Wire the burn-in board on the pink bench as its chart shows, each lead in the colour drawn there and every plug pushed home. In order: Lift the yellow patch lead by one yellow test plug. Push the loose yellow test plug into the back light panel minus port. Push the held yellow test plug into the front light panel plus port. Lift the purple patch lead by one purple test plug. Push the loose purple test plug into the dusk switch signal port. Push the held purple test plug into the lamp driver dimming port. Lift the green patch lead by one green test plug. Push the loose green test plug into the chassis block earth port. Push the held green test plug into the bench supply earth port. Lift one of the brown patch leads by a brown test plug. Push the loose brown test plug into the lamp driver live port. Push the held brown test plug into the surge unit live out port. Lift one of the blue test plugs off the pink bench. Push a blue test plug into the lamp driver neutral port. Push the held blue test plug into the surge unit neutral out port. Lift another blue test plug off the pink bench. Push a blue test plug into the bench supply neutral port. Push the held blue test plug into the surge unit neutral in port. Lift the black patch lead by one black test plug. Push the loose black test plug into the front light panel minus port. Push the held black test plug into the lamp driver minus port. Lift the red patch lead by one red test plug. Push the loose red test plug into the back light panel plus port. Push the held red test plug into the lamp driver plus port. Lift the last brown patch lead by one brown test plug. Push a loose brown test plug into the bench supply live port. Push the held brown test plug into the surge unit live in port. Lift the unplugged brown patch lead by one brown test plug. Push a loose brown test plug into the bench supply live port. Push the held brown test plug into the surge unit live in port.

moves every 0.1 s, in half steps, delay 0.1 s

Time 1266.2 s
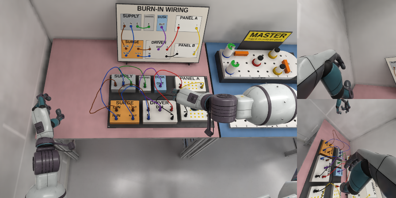C565 R564722351520590538411501546055t521521654i534595655m509596654e688673323 L419726344506558581548570447027t524475633i525408636m509446593e431763181

R575496540e559500443
R555494529501502496500
R530498516
hold
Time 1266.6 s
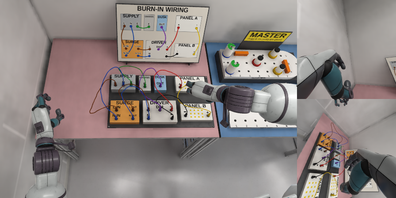C565 R578721358523589538412503547055t521521654i534595655m509596654e701673310 L419726344506558581548569447027t524475633i525408636m509446593e431763182

R499500502
hold
hold
hold
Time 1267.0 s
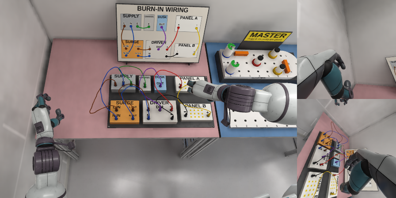C565 R579721359524589538412503547055t521521654i534595655m509596654e702673310 L418726344506559581548569446027t524475633i525408636m509446593e431763182

hold
L501500498
hold
hold
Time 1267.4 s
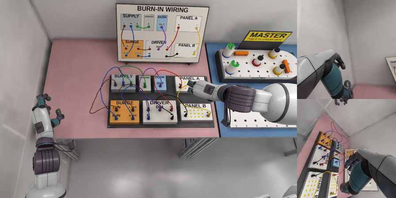C565 R579721359524589538412503547055t521521654i534595655m509596654e702673310 L419726344506559581548569446027t524475633i525408636m509446593e431763182

hold
hold
hold
hold
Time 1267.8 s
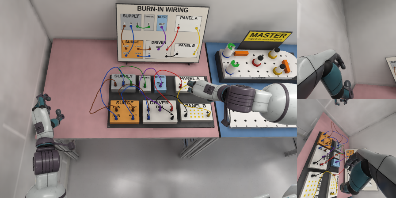C565 R579721359524589538412503547055t521521654i534595655m509596654e702673310 L419726344506559581548569446027t524475633i525408636m509446593e431763181

hold
hold
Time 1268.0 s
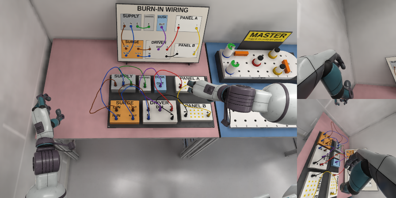C565 R579721359524589538412503547055t521521654i534595655m509596654e702673310 L419726344506559581548569446027t524475633i525408636m509446593e431763181

hold
hold
hold
hold
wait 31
done
